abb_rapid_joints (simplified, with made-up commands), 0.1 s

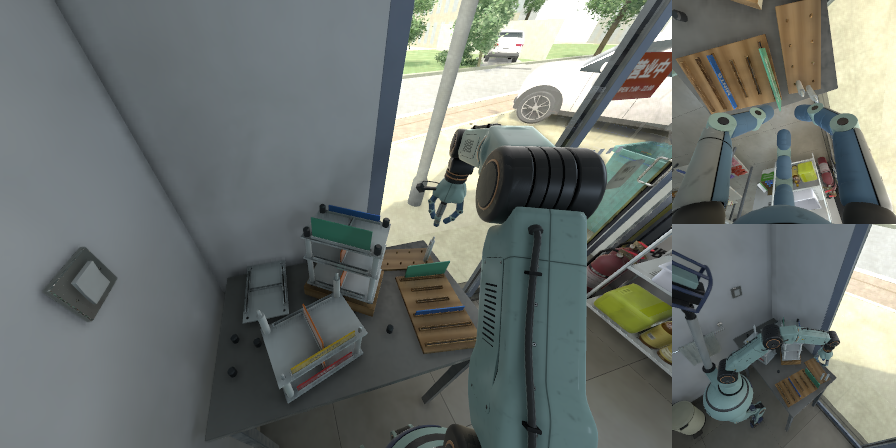R joints 34 34 67 4 73 20, 494 -326 274, 0 1 -100, 58 -82 -1, 29, tips 0 -22 147, 19 11 147, -19 11 147. Torso joints 286. Base. Camera 52 183 747, 72 -24 -65, -31 -95 0
MoveAbsJ [33.8,34.2,67.5,4.5,72.6,19.6], v10, fine, tool0;
g_MoveTo 28.6;
Set_thumb [0.0,-22.1,147.0];
Set_index [19.3,11.4,146.8];
Set_middle [-19.4,11.1,146.7];
Set_torso [286.3];
Set_base [0.0,0.0,0.0];

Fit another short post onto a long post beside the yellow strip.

MoveAbsJ [34.5,41.5,61.7,4.5,70.6,18.8], v300, fine, tool0;
Set_index [19.2,11.5,146.8];
Set_middle [-19.3,11.0,146.7];
